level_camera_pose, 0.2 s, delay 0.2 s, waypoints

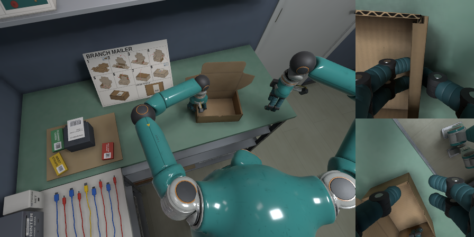R 406 694 439, 0 100 0, -30 0 -95, 31, tips 0 -24 145, 12 23 147, -12 24 147. L 116 913 527, 0 100 0, -100 0 -6, 3, tips 0 10 144, 12 -10 146, -12 -10 145. Base. Camera 959, 1 89 46, 100 -1 0
R601673360500600500470500405031t500500500i500500500m500500500 L529728382500600500400500494003t500500500i500500500m500500500 B500500500

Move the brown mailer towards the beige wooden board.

R601674360500600499470499405031t500501500 L528729382500600500400500494000t500475485i500523489m500519491 B496564462
